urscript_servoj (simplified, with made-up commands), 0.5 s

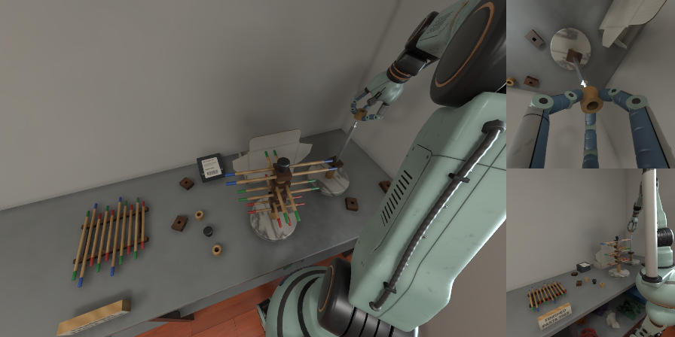R joints 48 18 87 17 60 -49, 417 -377 395, 30 -3 -95, 95 -11 30, 28, tips 0 -21 146, 19 11 146, -20 11 146. Torso joints 319. Base. Head -22 50. Camera 40 181 766, 59 -24 -77, -38 -93 0
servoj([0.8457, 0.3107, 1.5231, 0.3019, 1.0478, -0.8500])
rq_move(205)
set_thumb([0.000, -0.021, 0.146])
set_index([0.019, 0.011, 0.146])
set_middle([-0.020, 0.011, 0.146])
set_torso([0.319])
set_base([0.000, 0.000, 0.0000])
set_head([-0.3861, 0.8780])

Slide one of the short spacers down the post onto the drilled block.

servoj([0.8343, 0.3122, 1.5489, 0.2855, 1.0077, -0.8345])
rq_move(231)
set_thumb([0.000, -0.015, 0.143])
set_index([0.010, 0.006, 0.142])
set_middle([-0.009, 0.005, 0.142])
